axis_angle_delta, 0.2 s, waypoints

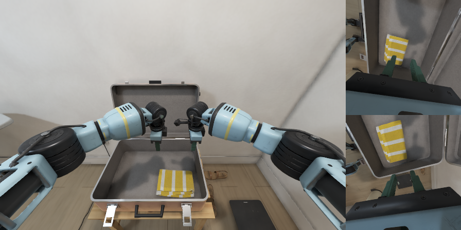R 618 -102 334, 3 0 -100, 100 -2 3, 37. L 620 75 331, 2 1 -100, 100 -3 2, 39. Base. Head 0 34. Camera 213 0 800, 82 0 -57, 0 -100 0

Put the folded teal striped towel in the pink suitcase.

right position: -4.1 1.5 1.8; rotation: 0.06 0.39 -0.92 7.6; gripper: 6.0
left position: -1.9 1.3 1.8; rotation: 0.00 0.45 -0.89 7.8; gripper: 6.0
base: 0.0 0.0 0.0
